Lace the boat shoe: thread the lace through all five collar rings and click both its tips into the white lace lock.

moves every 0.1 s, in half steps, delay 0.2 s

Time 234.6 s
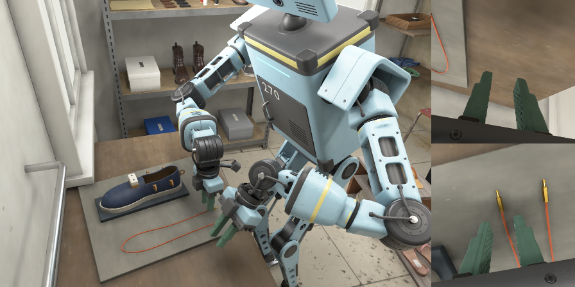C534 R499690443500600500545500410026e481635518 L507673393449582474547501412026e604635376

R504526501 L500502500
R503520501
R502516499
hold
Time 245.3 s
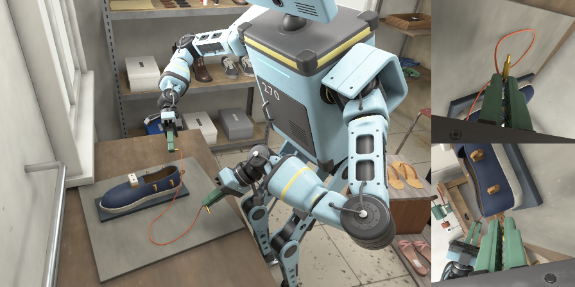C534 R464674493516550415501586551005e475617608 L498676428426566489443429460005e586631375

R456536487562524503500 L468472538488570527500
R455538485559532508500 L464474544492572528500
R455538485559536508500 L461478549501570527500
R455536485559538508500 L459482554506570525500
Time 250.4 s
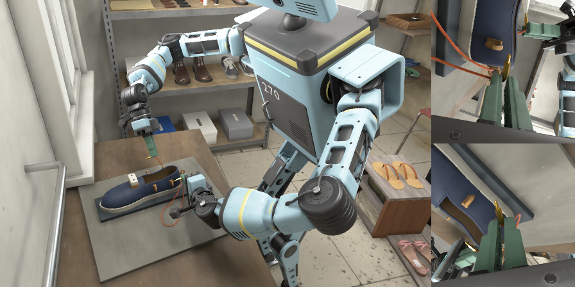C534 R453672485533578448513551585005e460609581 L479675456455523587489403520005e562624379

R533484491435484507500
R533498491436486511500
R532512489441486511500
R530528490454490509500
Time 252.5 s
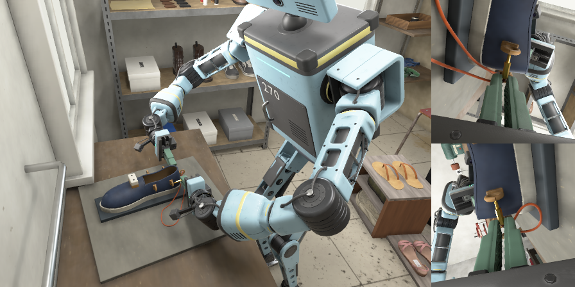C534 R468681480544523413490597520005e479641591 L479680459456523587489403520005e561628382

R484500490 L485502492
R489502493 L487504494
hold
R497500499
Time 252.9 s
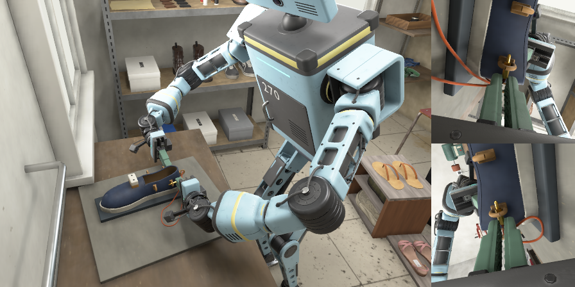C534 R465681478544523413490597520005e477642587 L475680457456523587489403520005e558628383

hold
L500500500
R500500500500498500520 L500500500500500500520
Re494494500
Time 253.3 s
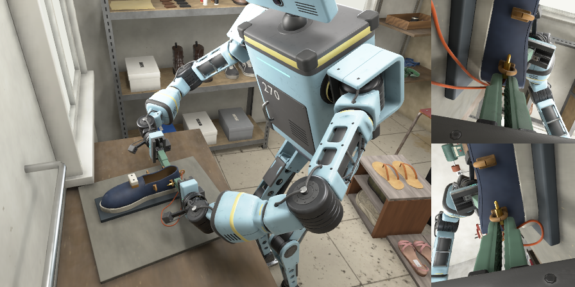C534 R464681477544523413490597520005e477642587 L474681457456523587489403520005e558628383

R500500500500500500500
hold
L497500499
R494500496 L491500497
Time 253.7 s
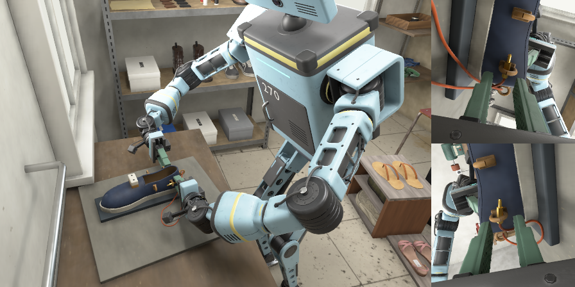C534 R464681477545523413489597520025e476641587 L474681457456523587489403520025e558628383

R488500489 L484500495
R480498485 L476500491
R474500485 L472500490
R477502489 L475502487
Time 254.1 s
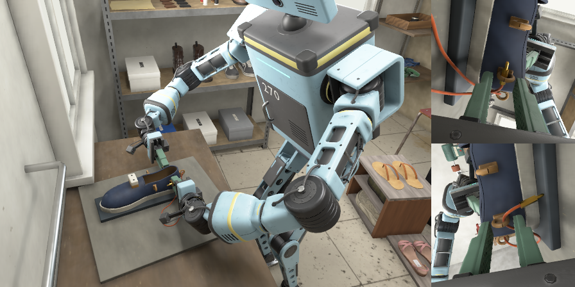C534 R462681476544523413489597520025e476641585 L472681456456523587489403520025e556628384

R482502491 L482502489
R490500495 L489502493
hold
hold
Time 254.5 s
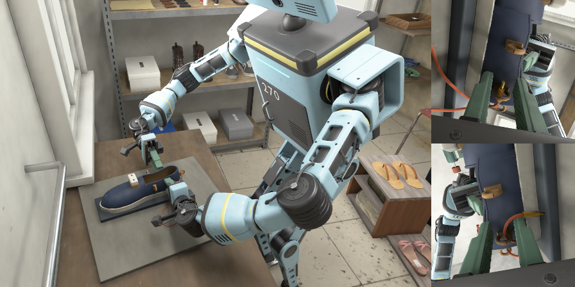C534 R458681474545523413490597520025e474642581 L467681454456523587489403520025e553628386

R500500500500500500475 L500500500500500500475
L500500500
hold
hold
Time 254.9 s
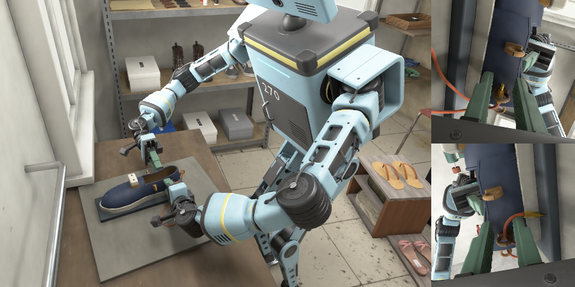C534 R457681473545523413490597520016e474642580 L466681453456523587489403520017e553628387

hold
hold
hold
hold
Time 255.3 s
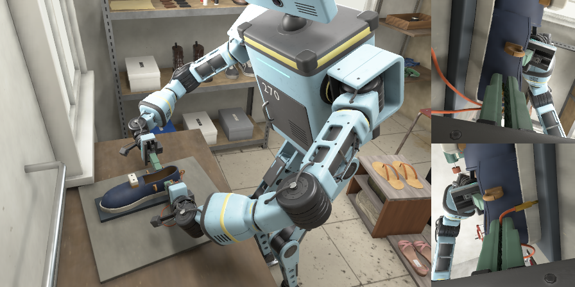C534 R457681473545523413490597520002e474642580 L466681453456523587489403520005e553628387

hold
hold
R493498511 L492500494
R485496520504500499500 L484500489
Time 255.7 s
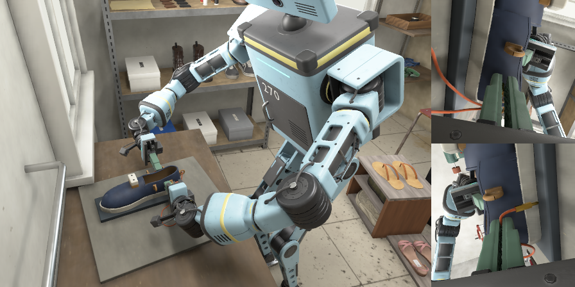C534 R457681473545523413490597520002e474642580 L466681453456523587489403520005e553628387

R480496521515504499500 L485502473
R477498518530506496500 L491502461496500495500
R474502511551508494500 L496506451485500480500
R473504507565510493500 L499512448473498463500
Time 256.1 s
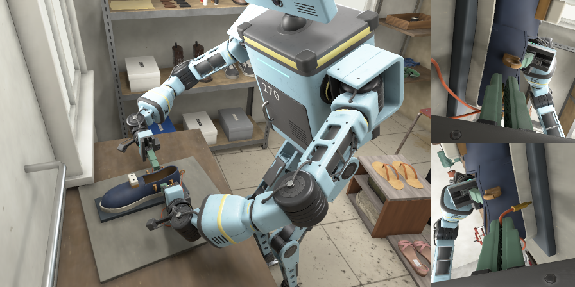C534 R454680477543529415491596528002e473639582 L464681449456523587489403520005e551628388

R473506507570514494500 L500514449465496451500
R474508511570518496500 L502516449460496444500
R474508511570524502500 L503516444458492444500
R475508513570528506500 L501516441457486447500e452420533
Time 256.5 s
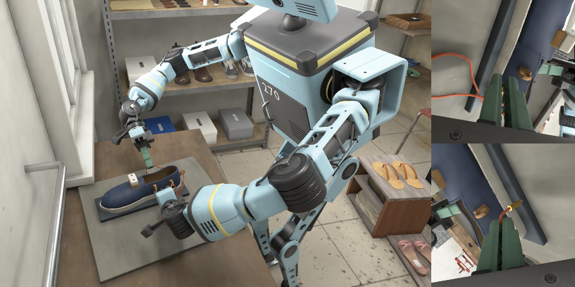C534 R448681479539563433500573569002e464624580 L463683438464552578461416538005e546614385

R475506514565534512500 L500516437456476449500e461440534
R478506516561538520500 L500516435455468454500e467452534
R478506518559538525500 L498516437456460462500e472460530
R480506517552536525500 L496518438456454470500e475466532
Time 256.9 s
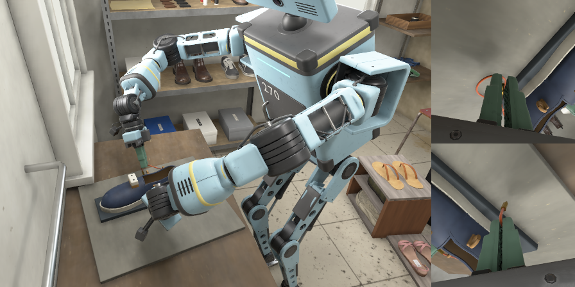C534 R443682482522591465517532593002e458608570 L463686424481583553428452550005e536597391

R485504513540530520500 L497518440456452475500e470476537
R494506506526520515500 L496518442456454476500e471492539
R507518502513510506500 L500526462466462480500e472514537
R517522494 L502530480475472483500e477526533
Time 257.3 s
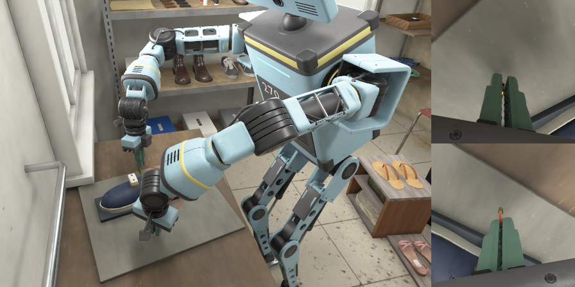C534 R439683485501600496536503593002e456597556 L463689411489598518407484532005e530589398

R526522489 L503526495485484488500e483526527
R532524487 L505524503493492492500e490526516
R527524487 L501510502
R525532492
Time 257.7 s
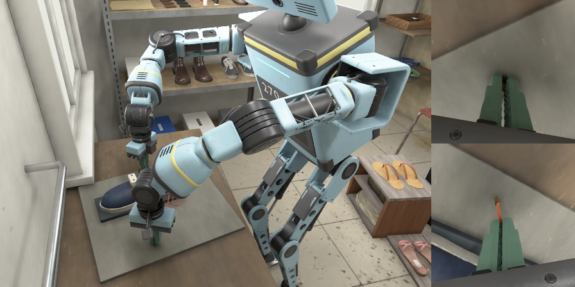C534 R443688484499600500539500592002e457599552 L463694407499600501401499516005e526594405

R516528492
R511522494
R503512497
R499504498502500499513 L503510501501500497510
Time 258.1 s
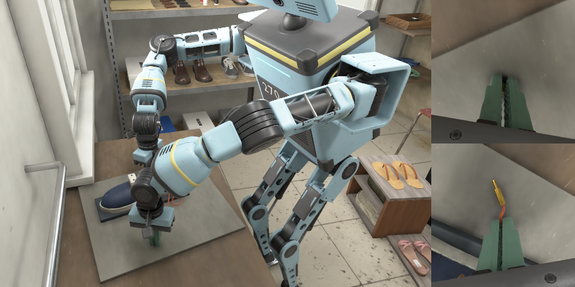C534 R448694482499600500539500592002e457602549 L463694407499600499401499515005e525595406

hold
hold
hold
R497500499500500500511 L497510503503502501512
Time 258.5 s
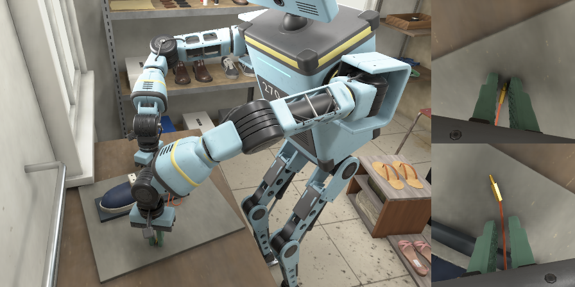C534 R448695482500600501539500592015e458603548 L464694407500600499401500515014e525595406

R497494499 L497502503
R494490500 L496496508e503500495
R483492506 L501492521e504498492
R477494512 L507494534500500500500e503496495
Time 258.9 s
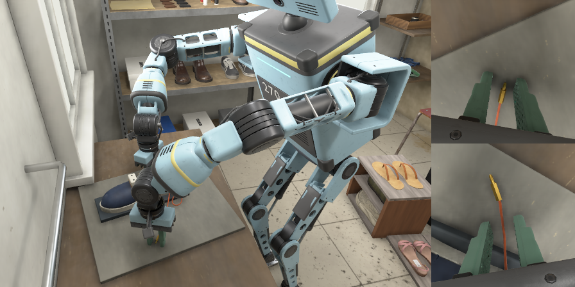C534 R448694481500600501539500592026e457603548 L463694407500600500401500515026e525594406

R477498512 L507496534e501496497
R482500508 L502498527e500498500
R491502503 L501500515
hold
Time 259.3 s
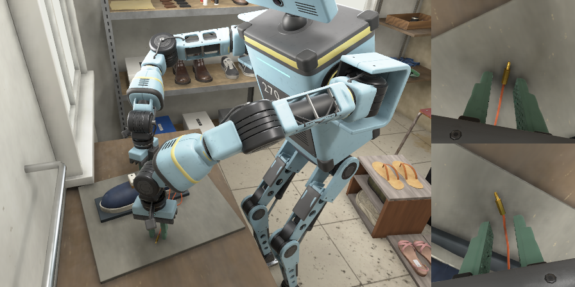C534 R443693484500600500539500592026e457602550 L464693413500600500401500515026e526594405

hold
hold
hold
hold
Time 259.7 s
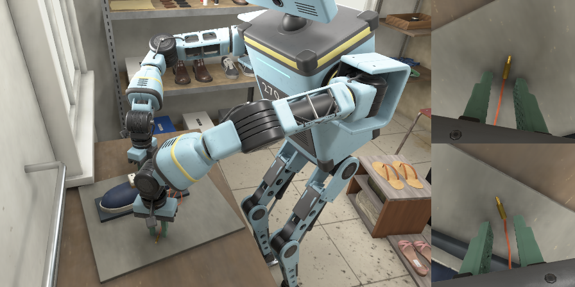C534 R443693484500600500539500592026e457602550 L464693414500600500401500516026e526593405

hold
hold
hold
hold
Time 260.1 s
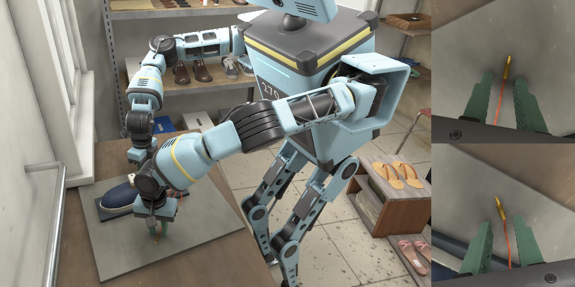C534 R443693484500600501539500592026e457602550 L464693414500600500401500516026e526593405

hold
hold
hold
hold
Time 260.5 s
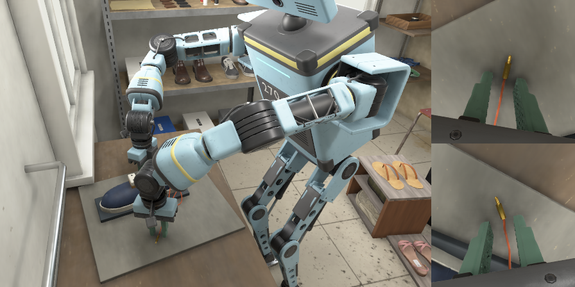C534 R443693484500600501539500592026e457602550 L464693414500600500401500515026e526593405

hold
hold
hold
hold
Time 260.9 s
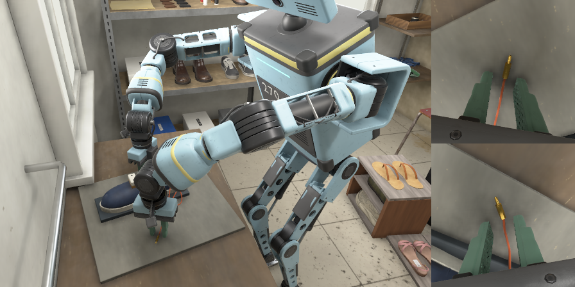C534 R443693484500600501539500592026e457602550 L464693414500600500401500515026e526594405

hold
hold
hold
hold
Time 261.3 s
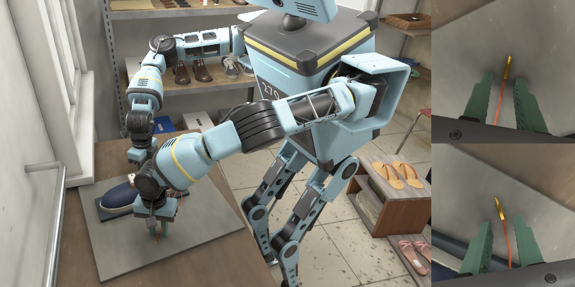C534 R443693484500600501539500592026e457602550 L464693414500600500401500515026e526594405

hold
hold
hold
hold
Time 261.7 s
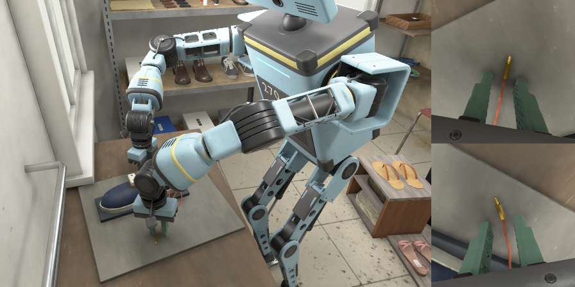C534 R443693484500600501539500592026e457602550 L464693414500600500401500515026e526594405

hold
hold
hold
hold
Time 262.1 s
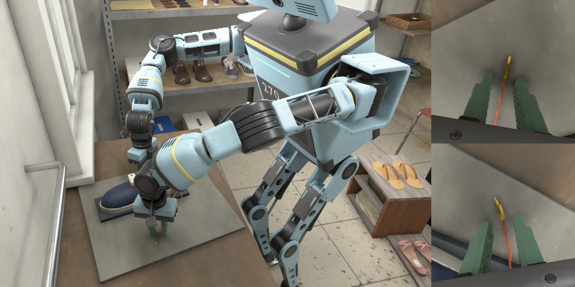C534 R443693484500600501539500592026e457602550 L464693414500600500401500516026e526594405

hold
hold
hold
hold
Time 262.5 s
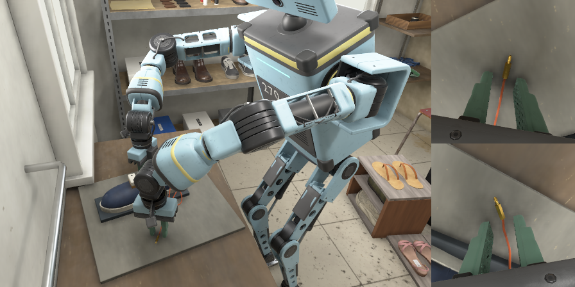C534 R443693484500600501539500592026e457602550 L464693414500600500401500516026e526594405

hold
hold
hold
hold
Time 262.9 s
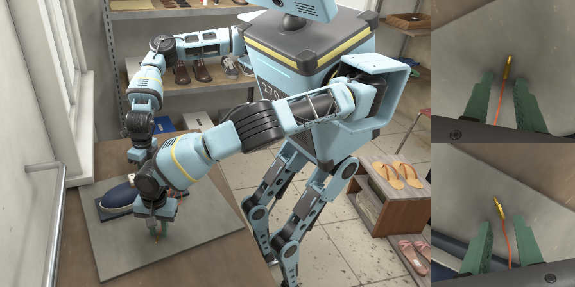C534 R443693484500600501539500592026e457602550 L464693414500600500401500516026e526594405

hold
hold
hold
hold
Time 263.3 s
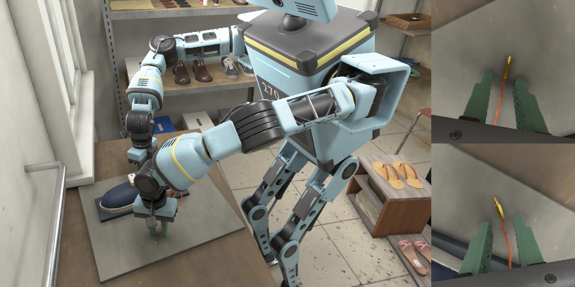C534 R443693484500600501539500592026e457602550 L464693414500600500401500516026e526594405

hold
hold
hold
hold
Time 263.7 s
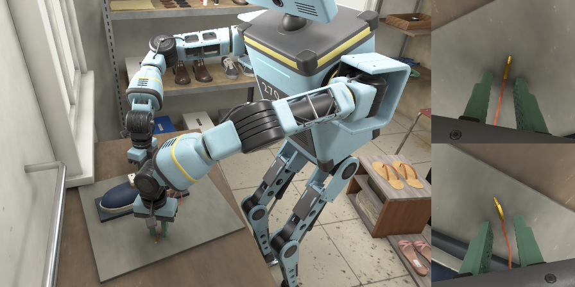C534 R443693484500600501539500592026e457602550 L464693414500600500401500516026e526594405

hold
hold
hold
hold
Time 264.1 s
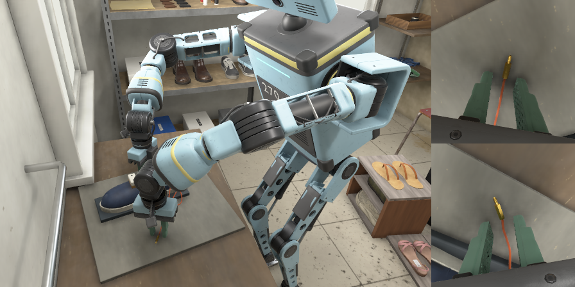C534 R443693484500600501539500592026e457602550 L464693414500600500401500516026e526594405

hold
hold
R500500500500496500500 L500500500500498500500
R501502502500492500500 L498502501500496500500e503508497
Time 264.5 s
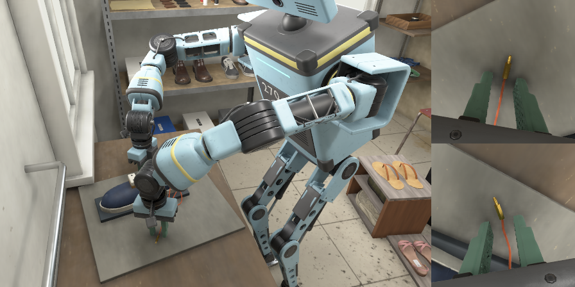C534 R443693484500600501539500592026e457602550 L464693414500600500401500516026e526594405

R499506503500488500500 L498506501500496500500e503516495
R498508501500486500500 L499510498e503518495
R498510501 L499508498
R500510500
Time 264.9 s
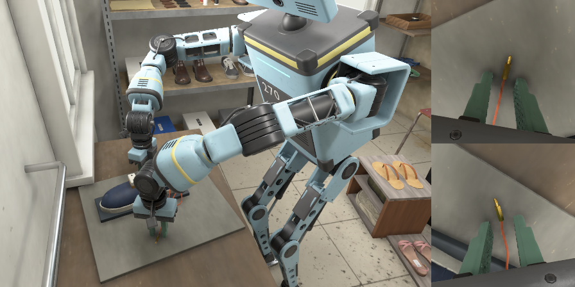C534 R443694484500600501532499595026e457602550 L464694414500600500401500513026e526595405

R500508500
hold
hold
R500502500500500500474 L499502498500500500474
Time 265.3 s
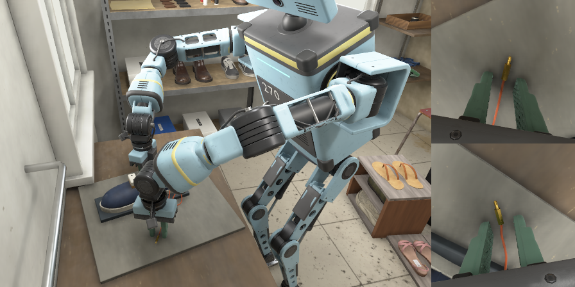C534 R443695484500600501530500595026e457604550 L464694414500600500401500513026e526596404

hold
hold
hold
hold
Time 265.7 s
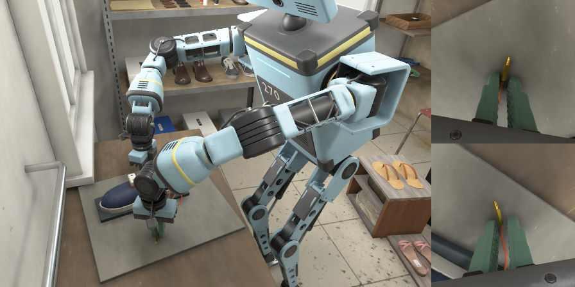C534 R443695484500600501530500595006e457604550 L464694414499600500401499513006e526596404

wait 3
R501488497495498497500 L500492500503502501500
R501470497488494496500 L499476503506506506500e517488475
R503444495475484487500 L495452510513512521500e539478445
R506426494460476480500 L496438518521520531500e560478426
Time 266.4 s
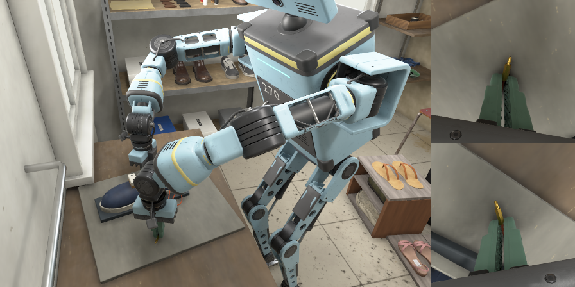C534 R443695484500600499530501595005e457603551 L464694414500600501401499514005e527596404

R511422494448470477500 L497434530528528539500e572490419
R513428494441468475500 L496436539534532546500e575500427
R512442492438468478500 L498444545537534547500e575522435
R511452488434470486500 L499448549535534549500e571546447
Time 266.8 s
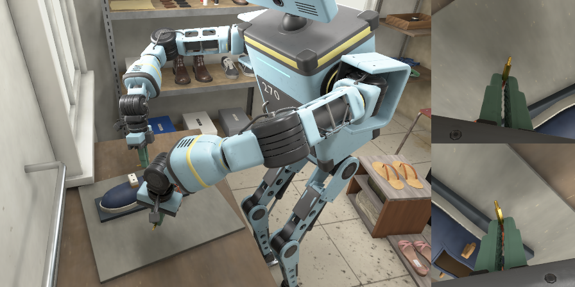C534 R444680483515595473515525596005e457601567 L463682418480597516407476527005e538592389

R511466484430474492500 L502460552535534549500e567570459
R513474481427478497500 L499464553537534549500
R515492482429482500500 L501478554537534547500
R516502480432484504500 L499484553535532549500
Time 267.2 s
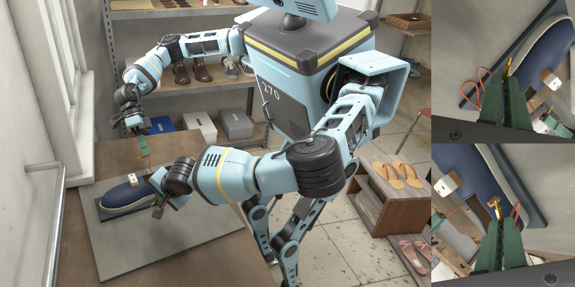C534 R447669480534570437500567574005e461611581 L463671429456576548431438537005e553600378

R520524483442488504500 L502498552535530548500
R523540486456492502500 L506510549533528542500
R518540492473494501500 L506526542526522534500
R513530496485496501500 L507540534518516523500
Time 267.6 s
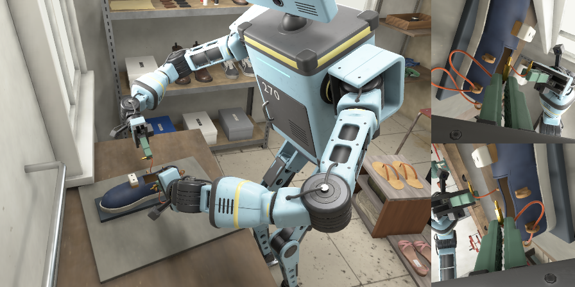C534 R450670476542534416491594534005e468630584 L464668441451544575467411531005e562625379

R508516497 L506538523511510515500
L505528515507504508500
L503514508
hold
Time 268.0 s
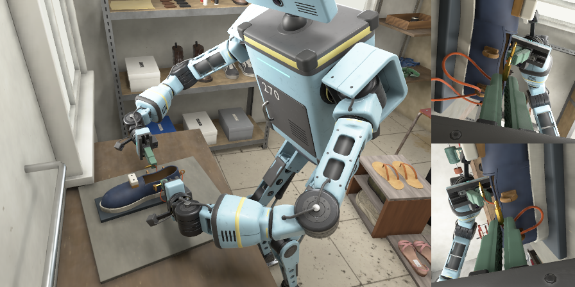C534 R453676475545522413490597520005e472638581 L465675448455524586488403521005e563641389

hold
hold
R511508501 L504504505
R521514499 L508508510500502500500
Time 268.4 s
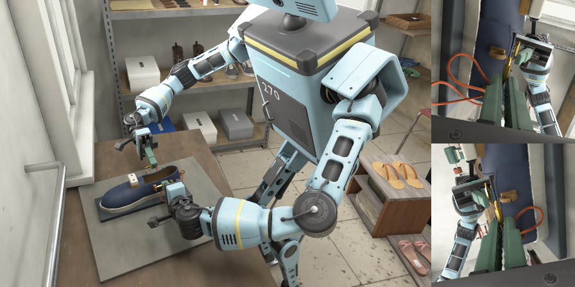C534 R453676475545523413490597520005e472638581 L465677449455522586490403520005e563643391

R518518496 L509512516
R510518492 L506514517
R504512492 L501514515
L495512510
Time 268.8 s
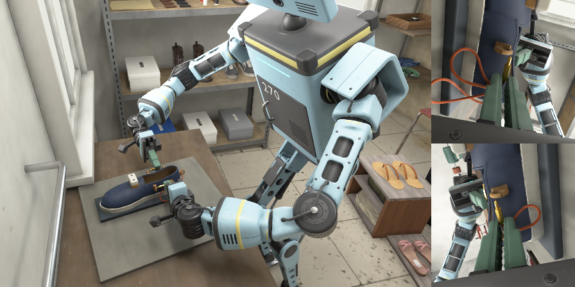C534 R456679475544523413490597520005e473639581 L467679452456522587490403520005e563644391

R492500496 L490506501
R487500494 L486502496
R484500490 L482500491
R482500489 L482500489
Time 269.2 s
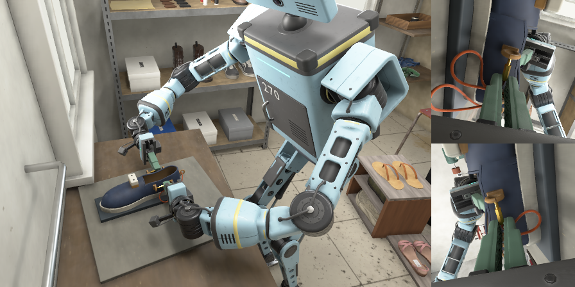C534 R456680474544523413490597520005e473640580 L465681453456522587490403520005e562645393

R482502491 L484502490
R487502494 L487502494
L492502496
R497500499 L497500499
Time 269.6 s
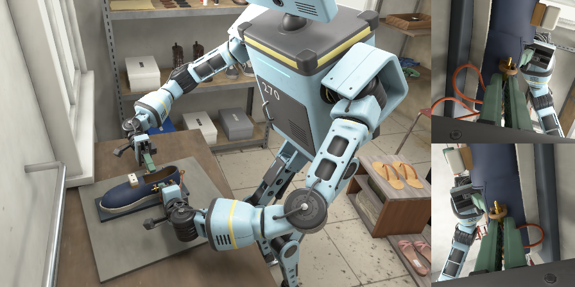C534 R452681472545523413490597520005e472640576 L462681451456522587490403520005e559645395

hold
hold
R500500500500500500520 L500500500500500500520
hold
hold
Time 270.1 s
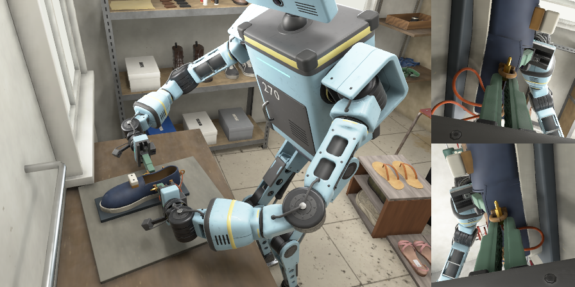C534 R452681471545523413490597520005e472640575 L461681451456522587490403520005e558645395

hold
R497500499
R494500496 L493500498
R488498489 L484500497
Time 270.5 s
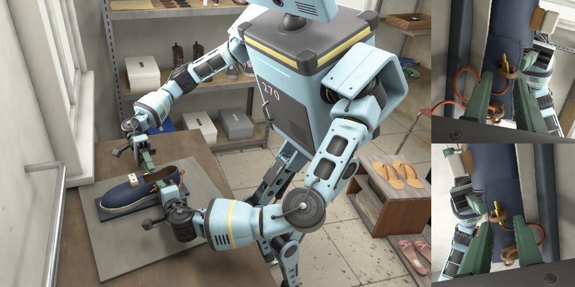C534 R452681471545523413490597520025e472640575 L461681451456522587490403520025e558645395

R480498485 L477500493
R476500485 L473502488
R477502487 L477502487
R482502491 L484502490
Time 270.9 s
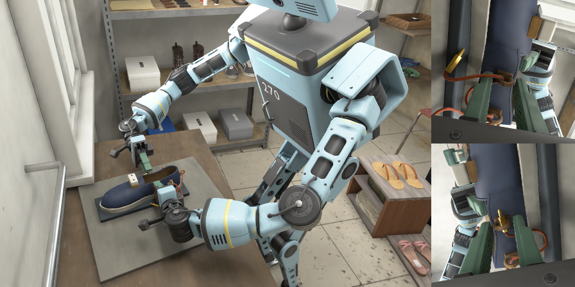C534 R449680469545523413490597520025e471640571 L458681450456522587490403520025e555644397

R491502497 L492502494
hold
hold
R500500500500500500475 L501500502500500500475
